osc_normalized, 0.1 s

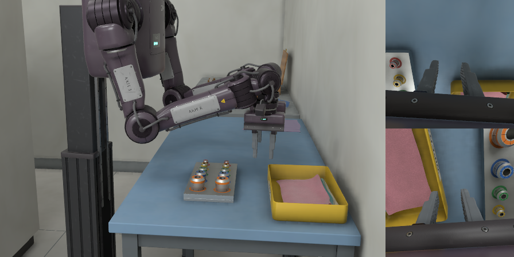R 468 -92 108, 0 0 -100, -100 0 0, 34. L 468 89 107, 0 0 -100, 100 0 0, 34. Base. Camera 539 -1407 493, -20 95 -23, 98 21 0

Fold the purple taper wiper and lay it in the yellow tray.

[0.000, 0.000, 0.000, 0.000, 0.000, 0.000, 0.38, 0.000, 0.000, 0.000, 0.000, 0.000, 0.000, 0.38, 0.008, 0.144, 0.026]
